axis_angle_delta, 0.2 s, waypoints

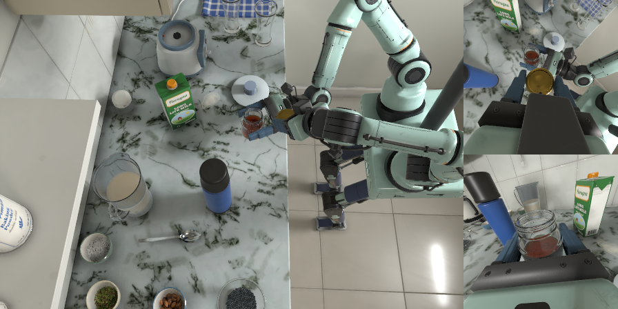R 458 66 137, 92 38 -10, 38 -92 0, 73. L 356 123 283, 37 -52 -77, -82 -58 0, 58. Camera 459 589 1092, 4 -41 -91, -100 -4 -2

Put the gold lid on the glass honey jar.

right position: -2.7 -1.6 0.7; rotation: 0.00 0.00 -1.00 2.5; gripper: 6.3
left position: 2.1 -3.1 -1.2; gripper: 4.8
